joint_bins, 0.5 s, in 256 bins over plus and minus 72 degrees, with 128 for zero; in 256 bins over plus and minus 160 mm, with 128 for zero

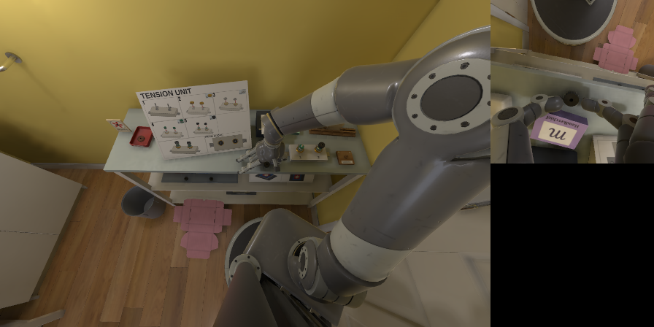R joints -19 21 31 130 -29 39 -76, 332 293 17, -1 0 -100, -65 76 0, 29, tips 0 -27 158, 30 124 157, 0 25 160, -30 124 158. Torso joints 685. Camera -8 190 714, 37 24 -90, 54 -84 0

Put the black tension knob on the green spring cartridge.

128 128 128 128 128 128 128 34 128 132 128 128 128 128 128 125 128 128 128 128 128
